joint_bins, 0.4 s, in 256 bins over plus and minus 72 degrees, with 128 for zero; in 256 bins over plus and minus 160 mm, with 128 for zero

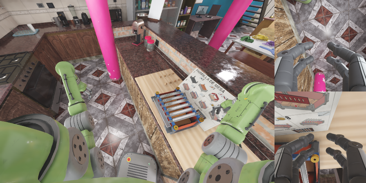R joints 36 -6 92 29 117 151 -125, 440 -462 1114, 0 0 -100, -90 -44 0, 26, tips 19 -20 147, 18 21 147, -18 21 147, -18 -20 147. L joints 37 -5 85 38 71 -160 -39, 439 463 1115, 0 0 -100, -29 96 0, 29, tips 19 22 147, 18 -22 147, -18 -22 147, -18 23 146. Torso joints 835. Base. Camera 108 13 1676, 62 11 -78, 17 -99 0

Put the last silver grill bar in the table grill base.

done
